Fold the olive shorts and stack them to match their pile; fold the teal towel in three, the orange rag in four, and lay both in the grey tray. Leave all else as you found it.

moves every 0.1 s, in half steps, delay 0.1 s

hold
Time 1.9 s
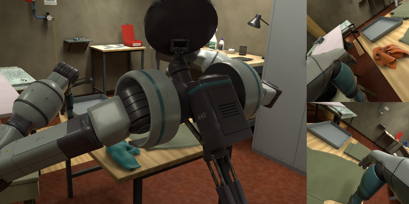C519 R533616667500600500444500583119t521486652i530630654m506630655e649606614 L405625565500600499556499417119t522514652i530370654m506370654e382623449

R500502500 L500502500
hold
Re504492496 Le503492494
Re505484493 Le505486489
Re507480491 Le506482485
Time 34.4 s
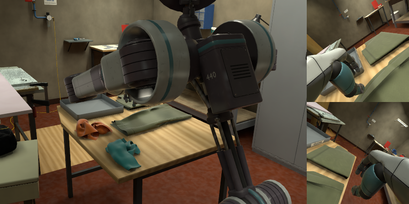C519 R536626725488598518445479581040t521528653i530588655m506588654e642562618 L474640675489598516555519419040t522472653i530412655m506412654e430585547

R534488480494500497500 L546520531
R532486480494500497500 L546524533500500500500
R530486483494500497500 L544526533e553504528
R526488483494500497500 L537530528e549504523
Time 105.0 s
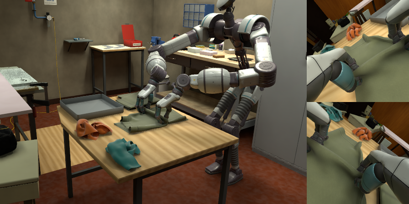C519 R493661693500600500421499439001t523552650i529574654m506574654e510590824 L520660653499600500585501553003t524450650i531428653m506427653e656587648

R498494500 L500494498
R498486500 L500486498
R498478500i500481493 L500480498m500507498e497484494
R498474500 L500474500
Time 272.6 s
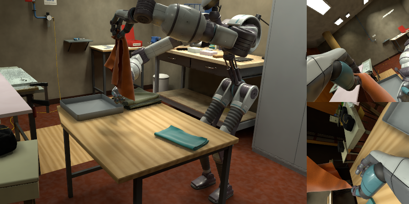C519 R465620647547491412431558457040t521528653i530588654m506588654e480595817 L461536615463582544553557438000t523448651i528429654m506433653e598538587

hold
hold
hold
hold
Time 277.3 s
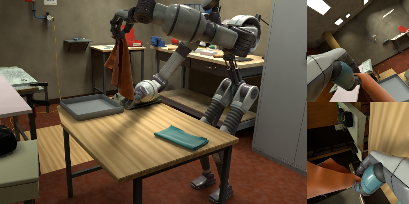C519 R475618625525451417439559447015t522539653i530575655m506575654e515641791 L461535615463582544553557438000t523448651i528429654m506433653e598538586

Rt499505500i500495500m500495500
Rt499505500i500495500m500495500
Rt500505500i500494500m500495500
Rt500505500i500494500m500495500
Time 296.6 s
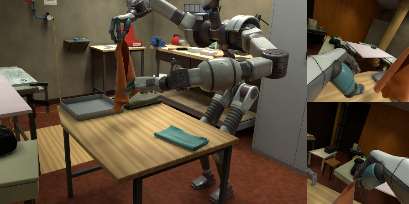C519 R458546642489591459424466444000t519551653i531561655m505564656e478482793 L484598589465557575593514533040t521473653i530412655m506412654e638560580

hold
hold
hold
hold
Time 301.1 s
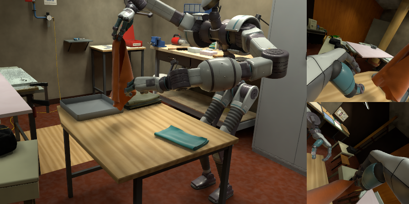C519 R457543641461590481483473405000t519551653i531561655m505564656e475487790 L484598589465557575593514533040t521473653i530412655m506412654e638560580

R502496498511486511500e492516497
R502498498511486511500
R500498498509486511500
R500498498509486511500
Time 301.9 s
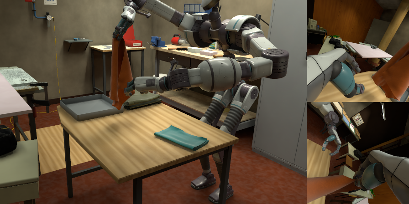C519 R457541640450585484506486401000t519552653i531561655m505564656e475487788 L484598590465557575593514533040t521473653i530412655m506412654e638560580

R500498498509488509500
R500498500507490509500
R502498500507490509500
R502498500507490509500
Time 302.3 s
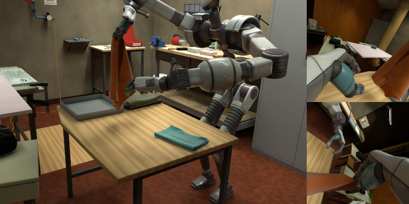C519 R457541640445582485515492401000t518552653i531561655m505564656e475486787 L484598589465557575593514533040t521473653i530412655m506412654e638560580

R500498498507490507500e506490495
R500500500507492507500
R500498500505492508500
R502498500505494506500
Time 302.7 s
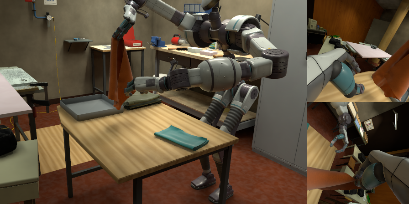C519 R457541640441580485522498402000t518552653i531561655m505564656e476485786 L484598589465557575593514533040t521473653i530412655m506412654e638560580

hold
R500500500502498502500
hold
hold
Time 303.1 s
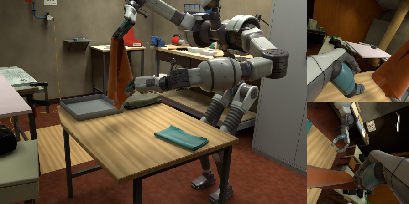C519 R457541640440579485525500403000t518552653i531561655m505564656e476485786 L484598589465557575593514533040t521473653i530412655m506412654e638560580

hold
hold
hold
hold
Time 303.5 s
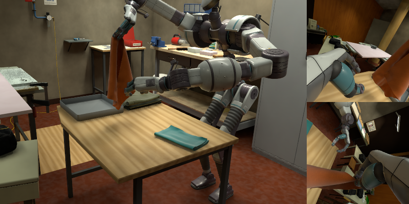C519 R457541640440579485525500403000t518552653i531561655m505564656e476485786 L484598589465557575593514533040t521473653i530412655m506412654e638560580

hold
hold
hold
hold
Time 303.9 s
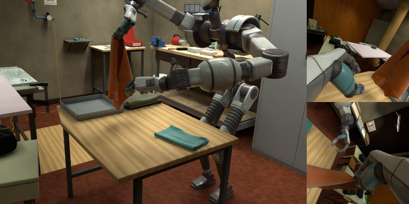C519 R457541640440579485525500403000t518552653i531561655m505564656e476485786 L484598589465557575593514533040t521473653i530412655m506412654e638560580

hold
L496504500506502499500
L490508503512504499500e480524504
L487512505516506498500e475534507
L485512506516506498500e471538509
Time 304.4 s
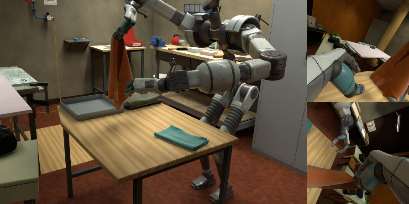C519 R457541640440579485525500403000t518552653i531561655m505564656e476485786 L483599590467553578594512532040t521473653i530412655m506412654e636563581

L483514506518506498500e467542512
L481516508522508498500e461548514
L481518508524508497500e458552517
L479516508524508497500e458552521
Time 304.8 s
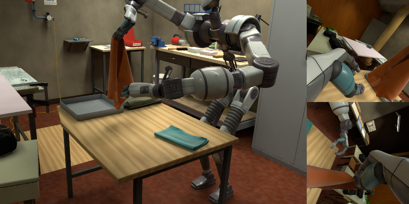C519 R457541640440579485525500403000t518552653i531561655m505564656e476485786 L480602592473542587596506528040t521473653i530412655m506412654e629571583

R500498498 L479516508524508497500e454552523
L479520510524508497500e450552525
R500500500 L479518510524508497500e451550527
L479518510524508497500e449548530
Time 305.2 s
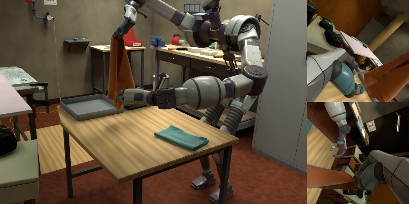C519 R457541640440579485524500403000t518552653i531561655m505564656e476485786 L476604594479526594598499522040t521473653i530412655m506412654e619582588

L481518510524508497500e449546532
L481516510522508498500e449540534
L483514508520508498500e451532529
L483514508518506498500e455526527
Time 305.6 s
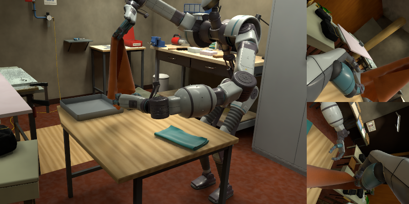C519 R457541640440579485524500403000t518552653i531561655m505564656e476484786 L472607596485511598599494516040t521473653i530412655m506412654e609592594

L485512508516506498500e461522526
L489508507514506499500e468516522
L494506505e481510512
L498502502e494504505
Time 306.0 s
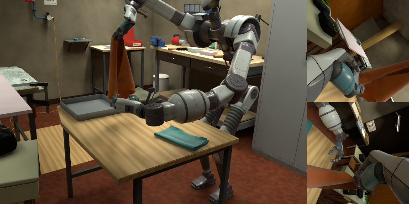C519 R457541640440579485525500403000t518552653i531561655m505564656e476485786 L469609597489500599599491511040t521473653i530412655m506412654e600596600

hold
hold
hold
hold
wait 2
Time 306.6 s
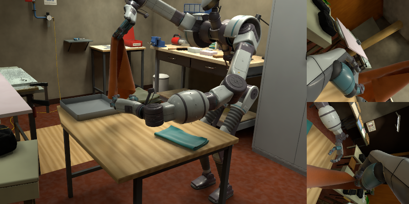C519 R457541640440579485525500403000t518552653i531561655m505564656e476485786 L469609597489500599599491511040t521473653i530412655m506412654e600597600

L500500504504500496500
L499500508507502489500
L499502512509504487500e497506506
L499500512508504485500e495508507
L500502516508504483500
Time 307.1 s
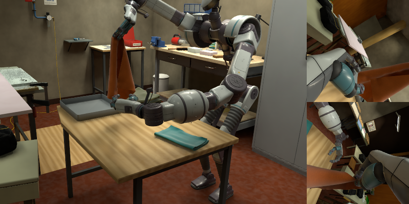C519 R457541640440579485525500403000t518552653i531561655m505564656e476485786 L469609599491497600598485509040t521473653i530412655m506412654e600597601

L500498516508506483500
L500500516510506483500
L498500518512506481500
L498502520512506479500
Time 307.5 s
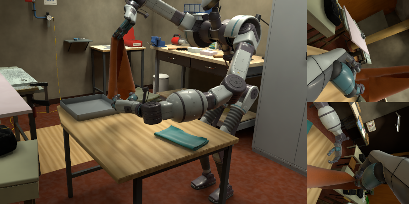C519 R457541640440579485525500403000t518552653i531561655m505564656e476485786 L469609602494491599596472504040t521473653i530412655m506412654e599597601

L500500520512506479500
L500502520514506478500
L500502520514506478500
L500502522514508478500
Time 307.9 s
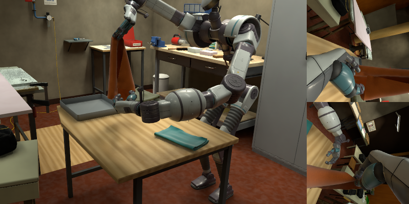C519 R457541640440579485525500403000t518552653i531561655m505564656e476485786 L469609606496483598590457496040t521473653i530412655m506412654e599597601

L500502522512508477500
L498502522512506477500
L500500520514506476500e498490496
L502500522514506478500
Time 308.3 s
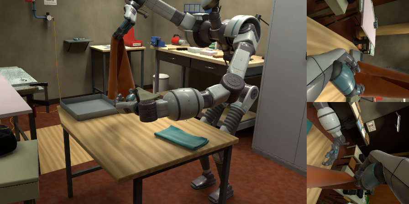C519 R457541640440579485524500403000t518552653i531561655m505564656e476485786 L469609611497474597581443487040t521473653i530412655m506412654e598596601

L500500520512506479500
L500502520512506479500
L500502518512506481500e491512511
L502502518510506481500e491516511
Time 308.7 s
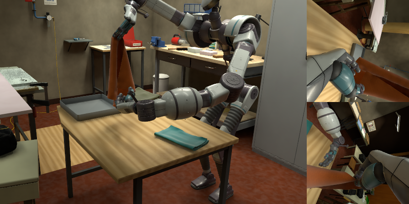C519 R457541640440579485525500403000t518552653i531561655m505564656e476485786 L470608615496465594570432478040t521473653i530412655m506412654e597595601

L500502518510506483500e493508507
L501498514510506485500
L501502514508506485500
L501500512507504487500
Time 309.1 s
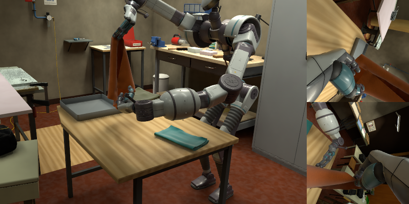C519 R457541640440579485525500403000t518552653i531561655m505564656e476485786 L470608619496459591560426469040t521473653i530412655m506412654e596597602

L499500512507504489500
hold
L500500502502500498500
L500500500
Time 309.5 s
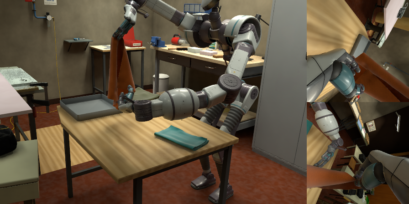C519 R457541640440579485524500403000t518552653i531561655m505564656e476485786 L470608621495455589553423464040t521473653i530412655m506412654e595597603

hold
hold
L497500506
L494502515
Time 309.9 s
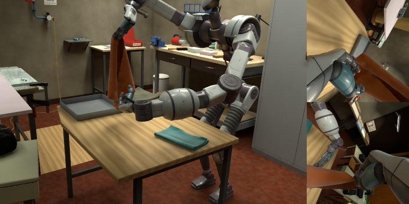C519 R457541640440579485525500403000t518552653i531561655m505564656e476485786 L470608621494455589553423464040t521473653i530412655m506412654e595597603

L492502519
L492502521
L490502523
L491502525
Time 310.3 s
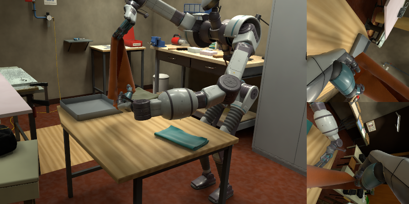C519 R457541640440579485525500403000t518552653i531561655m505564656e476485786 L468609625494455589553423464040t521473653i530412655m506412654e595598603

L491502525
L491502527
L491500527
L491494527e500498498
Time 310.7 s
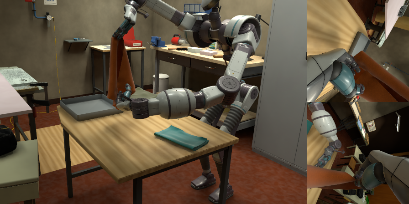C519 R457541640440579485525500403000t518552653i531561655m505564656e476485786 L466609631494455589553423464040t521473653i530412655m506412654e594600605

L494488523
L498484518
L501480512
L503478506
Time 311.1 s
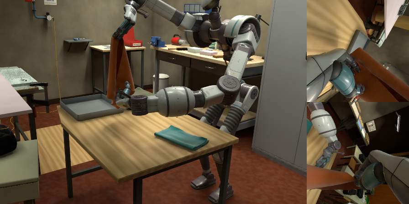C519 R457541640440579485525500403000t518552653i531561655m505564656e476485786 L465606635494455589553423464040t521473653i530412655m506412654e595600604

L504476502
L504478502
L504478500
L502480500
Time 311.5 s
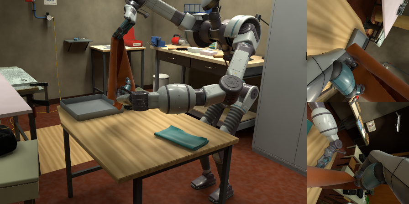C519 R457541640440579485525500403000t518552653i531561655m505564656e476485786 L466602636494455589553423465040t521473653i530412655m506412654e597599603

hold
L500496500
hold
hold
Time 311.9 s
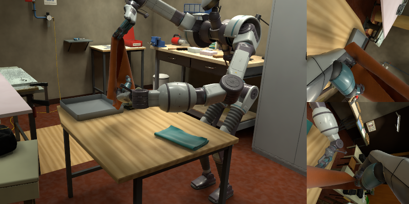C519 R457541640440579485525500403000t518552653i531561655m505564656e476485786 L466599636494455589553423465040t521473653i530412655m506412654e597598602

hold
hold
hold
hold
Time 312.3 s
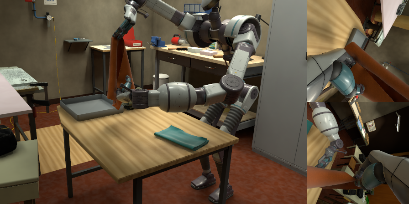C519 R457541640440579485525500403000t518552653i531561655m505564656e476485786 L466599636494455589553423465040t521473653i530412655m506412654e597598602

hold
hold
hold
hold
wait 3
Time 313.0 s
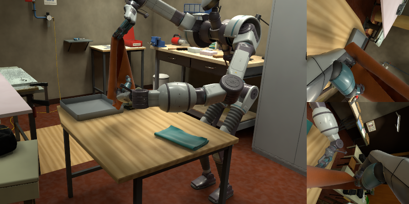C519 R457541640440579485525500403000t518552653i531561655m505564656e476485786 L466599636494455589553423465040t521473653i530412655m506412654e597598602

hold
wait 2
L500502500t500497500i500503500m500502500
L498504500t500494500m500501500
L498506500t501483497i500510498m500505499
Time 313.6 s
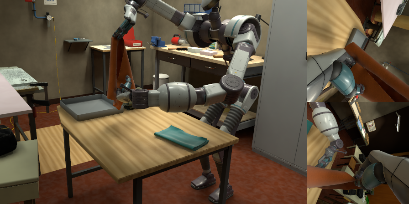C519 R457541640440579485525500403000t518552653i531561655m505564656e476485786 L466600636494455589553423465039t521472653i530412655m506412654e597598602

L498506500t502473492i500517495m500509497
L498506498t503472491i499519495m500511497
L496504498m500509498
L496504500i500509497m500506499
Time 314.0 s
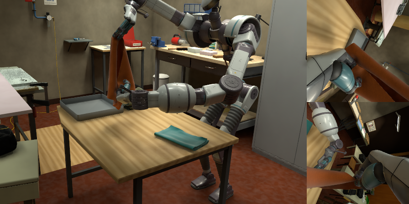C519 R457541640440579485525500403000t518552653i531561655m505564656e476485786 L466601636494455589553423464002t523448647i530428651m506422652e596598603

L498504502t502488496i500511497m500505500
L498506500t502487495i500512496m500504499
L498506500t502486495i500514496m500504500
L496504500t502485494i500515495m500504499
